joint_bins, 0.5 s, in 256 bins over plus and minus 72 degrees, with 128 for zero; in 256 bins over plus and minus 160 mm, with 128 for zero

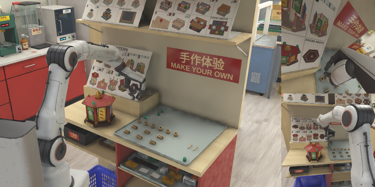R joints 8 19 89 -57 67 55, 680 -196 151, -3 -2 -100, 42 -91 1, 0, tips 22 56 175, 28 79 176, 4 62 100, -14 57 89, -30 56 81. Torso joints 453. Base. Camera -814 -572 831, 90 21 -39, 22 -97 0

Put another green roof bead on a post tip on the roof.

145 149 105 151 107 96 12 128 128 128 129 128 128 128 128 129 128 128 129 128 127 128 128 128 128 128
